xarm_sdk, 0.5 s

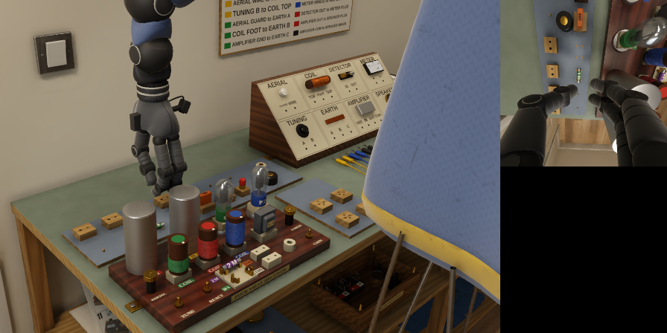R 681 110 136, 0 -1 -100, -100 0 0, 20, tips 0 -22 177, 15 21 178, -15 20 178. Base. Camera -166 665 670, 65 -62 -44, -68 -73 4
arm.set_servo_cartesian([681.0, 109.7, 136.0, -179.9, -0.4, -90.0])
arm.set_gripper_position(109)
arm.move_thumb(0.0, -21.7, 176.6)
arm.move_index(15.2, 20.6, 178.0)
arm.move_middle(-15.2, 20.1, 178.4)
base.move(0.0, 0.0, 0.0)

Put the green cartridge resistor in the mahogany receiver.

arm.set_servo_cartesian([694.6, 110.4, 77.7, -180.5, 0.1, -90.0])
arm.set_gripper_position(107)
arm.move_index(15.2, 20.7, 178.0)
arm.move_middle(-15.2, 20.2, 178.4)
